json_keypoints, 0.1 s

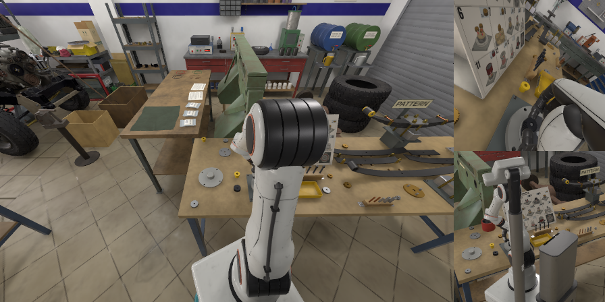R 390 -273 39, 1 0 -100, -49 -87 -1, 8, tips 25 46 154, 25 86 156, 9 64 90, -14 60 80, -31 59 72. Base. Camera 16 121 720, 66 -31 -69, -42 -91 0
{"arm": {"points": [389.4, -273.6, 158.8, 397.0, -261.0, 38.9, 383.2, -285.4, 38.7], "thumb": [24.7, 45.8, 153.9], "index": [25.2, 86.5, 155.5], "middle": [9.0, 63.8, 89.6], "ring": [-14.1, 60.3, 79.6], "little": [-31.2, 59.5, 72.1]}, "base": [0.0, 0.0, 0.000]}

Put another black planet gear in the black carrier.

{"arm": {"points": [389.0, -273.2, 156.3, 394.6, -264.2, 36.4, 384.8, -281.6, 36.3], "thumb": [26.4, 62.4, 147.2], "index": [28.3, 70.9, 148.7], "middle": [9.0, 63.9, 89.6], "ring": [-14.3, 60.6, 79.4], "little": [-30.6, 59.5, 72.0]}, "base": [0.1, 0.2, 0.000]}
